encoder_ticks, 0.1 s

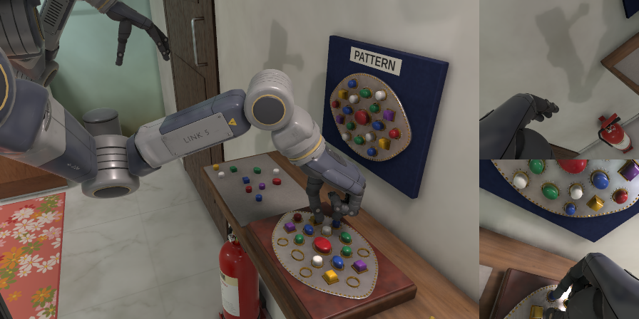R joints -50 47 67 99 -41 -79 -10, 536 -207 53, -4 2 -100, 94 -34 -5, 6, tips 15 30 125, 16 58 123, 7 43 74, -10 40 66, -22 39 60. L joints -89 -66 137 129 80 -107 21, 332 342 232, 0 0 -100, -100 0 0, 96, tips 15 12 123, 21 -106 124, 4 -106 125, -13 -107 122, -28 -104 102. Torso joints 569. Base. Camera 227 -611 424, 31 83 -47, 93 -37 -4
1481,2587,2808,3175,1582,1148,1934,6,15,30,125,16,58,123,7,43,74,-10,40,66,-22,39,60,1035,1297,3601,3518,2954,832,2285,96,15,12,123,21,-106,124,4,-106,125,-13,-107,122,-28,-104,102,569,0,0,2048

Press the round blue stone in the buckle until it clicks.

1487,2591,2808,3166,1573,1130,1930,13,15,30,125,14,73,127,6,43,73,-10,40,66,-21,39,60,1030,1292,3602,3516,2956,832,2289,96,15,12,123,21,-106,124,4,-106,125,-13,-107,122,-28,-104,102,568,0,0,2048
